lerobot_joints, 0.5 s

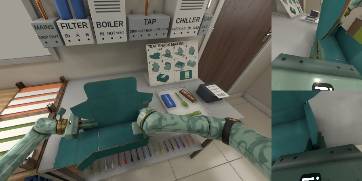R joints 52 33 -69 124 72 -121 115, 433 -117 806, 37 0 -93, 1 -100 1, 13. L joints 40 36 -42 79 -76 76 -113, 502 103 835, 1 -98 -21, -100 0 -1, 3. Torso joints 272. Base. Head -14 42. Camera 176 -20 1314, 72 -18 -67, -24 -97 0
{"right_j1.pos": 51.7, "right_j2.pos": 33.4, "right_j3.pos": -68.9, "right_j4.pos": 124.1, "right_j5.pos": 71.8, "right_j6.pos": -121.4, "right_j7.pos": 115.3, "right_grip.pos": 11, "left_j1.pos": 39.8, "left_j2.pos": 35.7, "left_j3.pos": -41.8, "left_j4.pos": 79.0, "left_j5.pos": -76.3, "left_j6.pos": 75.5, "left_j7.pos": -112.9, "left_grip.pos": 2, "t1.pos": 272.2, "forward.pos": 0.0, "left.pos": 0.0, "turn_left.pos": 0.0, "pan.pos": -13.9, "tilt.pos": 42.1}

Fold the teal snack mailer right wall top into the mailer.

{"right_j1.pos": 50.2, "right_j2.pos": 33.8, "right_j3.pos": -70.2, "right_j4.pos": 125.0, "right_j5.pos": 64.7, "right_j6.pos": -119.6, "right_j7.pos": 114.7, "right_grip.pos": 0, "left_j1.pos": 40.3, "left_j2.pos": 35.7, "left_j3.pos": -42.2, "left_j4.pos": 78.9, "left_j5.pos": -76.8, "left_j6.pos": 75.4, "left_j7.pos": -112.1, "left_grip.pos": 39, "t1.pos": 272.6, "forward.pos": -0.1, "left.pos": 0.0, "turn_left.pos": 0.0, "pan.pos": -13.9, "tilt.pos": 42.1}
